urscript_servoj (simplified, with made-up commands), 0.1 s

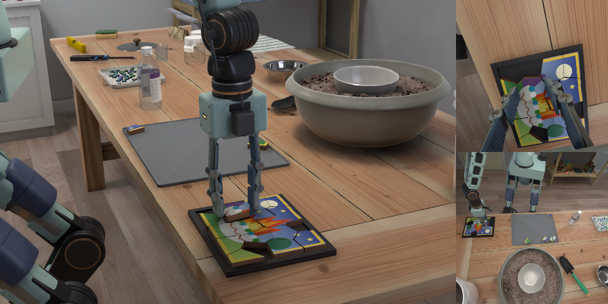R joints 13 53 -17 103 29 28 25, 467 -216 46, 0 0 -100, 97 26 0, 50. Torso joints 270. Base. Camera 359 -1178 510, 9 93 -37, 99 -11 -3
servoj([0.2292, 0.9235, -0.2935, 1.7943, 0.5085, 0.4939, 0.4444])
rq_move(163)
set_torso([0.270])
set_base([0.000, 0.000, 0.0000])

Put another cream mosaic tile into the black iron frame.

servoj([0.2319, 0.9310, -0.2898, 1.7918, 0.5108, 0.4880, 0.4423])
rq_move(177)
